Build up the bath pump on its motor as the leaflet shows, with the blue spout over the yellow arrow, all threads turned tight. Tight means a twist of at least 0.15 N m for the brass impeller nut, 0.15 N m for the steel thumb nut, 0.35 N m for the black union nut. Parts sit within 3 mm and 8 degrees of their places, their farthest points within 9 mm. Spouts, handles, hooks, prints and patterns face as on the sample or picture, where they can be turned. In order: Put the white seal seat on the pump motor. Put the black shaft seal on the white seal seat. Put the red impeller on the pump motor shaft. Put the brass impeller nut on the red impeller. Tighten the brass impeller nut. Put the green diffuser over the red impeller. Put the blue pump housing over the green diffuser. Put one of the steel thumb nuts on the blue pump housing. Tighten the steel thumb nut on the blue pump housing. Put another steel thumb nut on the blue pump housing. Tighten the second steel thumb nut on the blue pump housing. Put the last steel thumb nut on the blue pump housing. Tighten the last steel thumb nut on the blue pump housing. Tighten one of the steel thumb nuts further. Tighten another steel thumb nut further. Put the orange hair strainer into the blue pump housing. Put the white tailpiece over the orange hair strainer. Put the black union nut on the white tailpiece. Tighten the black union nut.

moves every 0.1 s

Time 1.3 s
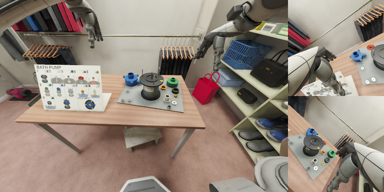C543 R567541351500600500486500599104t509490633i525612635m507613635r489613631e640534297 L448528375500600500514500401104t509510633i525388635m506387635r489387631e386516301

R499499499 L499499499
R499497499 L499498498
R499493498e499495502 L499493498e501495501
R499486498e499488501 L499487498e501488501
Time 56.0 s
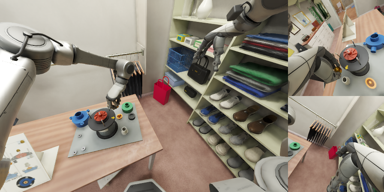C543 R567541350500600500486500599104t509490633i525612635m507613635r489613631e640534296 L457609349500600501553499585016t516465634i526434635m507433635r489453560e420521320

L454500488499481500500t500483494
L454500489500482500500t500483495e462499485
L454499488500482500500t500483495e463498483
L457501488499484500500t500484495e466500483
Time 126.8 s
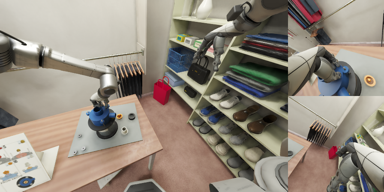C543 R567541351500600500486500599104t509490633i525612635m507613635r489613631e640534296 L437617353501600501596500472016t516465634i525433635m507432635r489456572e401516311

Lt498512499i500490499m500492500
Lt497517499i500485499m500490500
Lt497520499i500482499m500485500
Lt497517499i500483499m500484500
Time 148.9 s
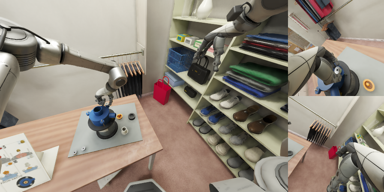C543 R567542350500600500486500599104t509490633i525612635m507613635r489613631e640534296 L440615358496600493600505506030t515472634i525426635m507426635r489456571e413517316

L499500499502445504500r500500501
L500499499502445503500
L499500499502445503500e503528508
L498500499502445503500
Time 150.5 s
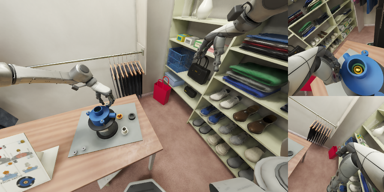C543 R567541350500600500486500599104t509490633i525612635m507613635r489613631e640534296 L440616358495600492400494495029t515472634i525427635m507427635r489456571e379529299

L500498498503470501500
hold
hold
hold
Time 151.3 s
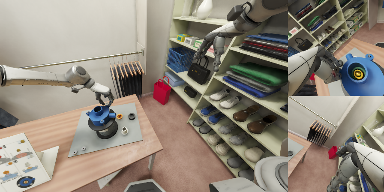C543 R567541350500600500486500599104t509490633i525612635m507613635r489613631e640534296 L440615358496600493401496491021t516467634i525430635m507430636r489456571e376528295

L499500499498536498500i500504500m500500499
L499500500498548497500t501489497i500504499m500506497r500500499
L500500500498555496500t502475490i499511496m500514494r500500497
L500499499498556496500t504467485i498515494m499519492
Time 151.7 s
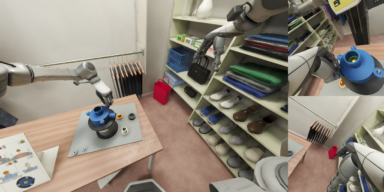C543 R567542350500600500486500599104t509490633i525612635m507613635r489613631e640534296 L440616358497600494417501556015t516464634i526434634m507431635r489456570e386535305

L501499499498556497500t503470487i498513495m499517493r500500497e549509533
L501499499498556498500t503471487m499518492r500500497
L502499499498556498500t502473489m500517493r500500497
L502499498497556498500t502475490i498510497m500516494r500500497
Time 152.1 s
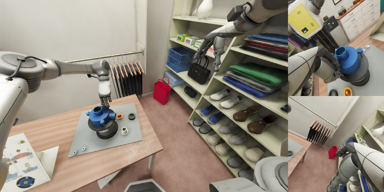C543 R567542350500600500486500599104t509490633i525612635m507613635r489613631e640534295 L440616358497600494482506598014t516464634i526435634m507432635r489456566e403537316

L501499498497557497500t502477491i498508497m499514494r500499497
L501499498497557497500t501480493i498506498m499512495r500499497
L501499497498557497500t501484495i499504499m499510496r500499497e527481507
L501499497498556497500t500487496i499504499m500509496r500499497
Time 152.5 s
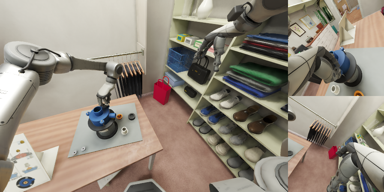C543 R567542350500600500486500599104t509490633i525612635m507613635r489613631e640534295 L440616358497600493550507586015t516464634i525434634m507432636r489455563e414532320

L501499497498556497500t500487496i500503499
L500499496498556497500t500488496r500499499
L500499496498557497500t500487496r500499499
L500499496498557497500t501484495i499505499m499510496
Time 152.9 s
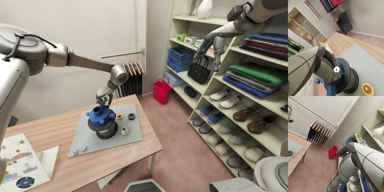C543 R567542350500600500486500599104t509490633i525612635m507613635r489613631e640534295 L440616358496600493599505514016t516465634i526434634m507432636r489454560e415521318

L499499496498556496500t501481493i499506498m499512494e486475487
L499499496498556496500t501479493i498507498m499513494
L499499496498556496500t501479493
L499498496498557496500t501479493
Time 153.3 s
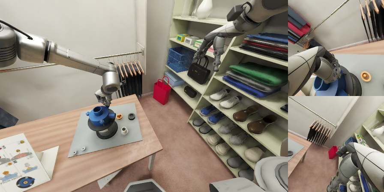C543 R567542350500600500486500599104t509490633i525612635m507613635r489613631e640534296 L441616358496600492579499439015t516464634i525434634m507432636r489454560e407512312

L498499496498556495500t501479493i499507498e460489474
L498499496498556495500t501480493e458492471
L498498496498557495500t501481493i499506498m500511495e458497470
L497498497498553495500t500483494i499505498e462501472
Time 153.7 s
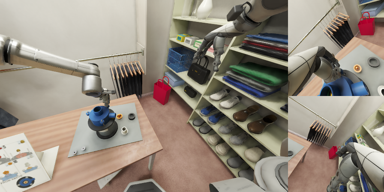C543 R567542350500600500486500599104t509490633i525612635m507613635r489613631e640534296 L441616358495600492512493401015t516464634i525434634m507432635r489454560e391508301

L497498498500534496500t500484495i499504499m500510496
L498498498501514498500t500484495
Lt501482494i499505499m499511496
L499499499500500499500t500482494
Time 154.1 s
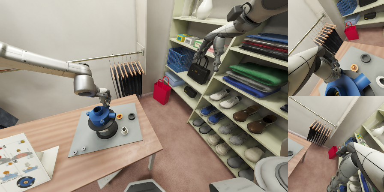C543 R567542350500600500486500599104t509490633i525612635m507613635r489613631e640534296 L441616358495600494490493401016t516465634i525434635m507432635r489454560e385509296

Lt500487496i499504499m499508497
L498499498500498499500t500495499i500501500m500503499
L498499498500496499500t500500499i500499500m500499500
L498499498500494500500t500501500i500499500
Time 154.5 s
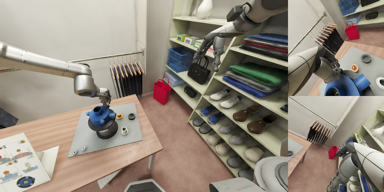C543 R567542350500600500486500599104t509490633i525612635m507613635r489613631e640534296 L441616358496600493494493400018t516467634i525434635m507431636r489454560e385509296

L498499498500489501500i500498500m500499500
L499499498500473502500t500501500m500499500
L500500499501456502500t500502500i500497500m500497500e531500524
L500500499503447504500t499504500i500495500m501495500
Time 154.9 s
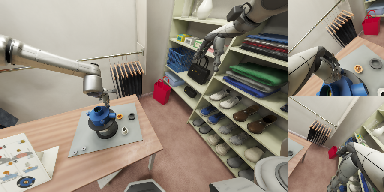C543 R567542350500600500486500599104t509490633i525612635m507613635r489613631e640534296 L441616358497600492529494404021t516468634i526431635m507429636r489454560e392509302

L501499499503445505500m500496500
L501499499502444505500m500498500r500501501
L500499499502444504500r500502505e539515525
L499500499502445504500t500501500m500501499r500501506
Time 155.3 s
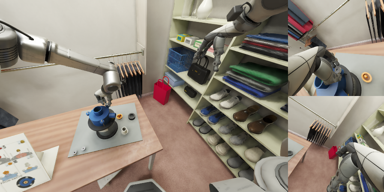C543 R567542350500600500486500599104t509490633i525612635m507613635r489613631e640534296 L440615358497600493592501462029t515471634i526427635m507426636r489455563e407512312

L499500499502445504500r500501506
L499500499502445504500r500501506
L499500499502446504500r500501505
L499500499502445504500
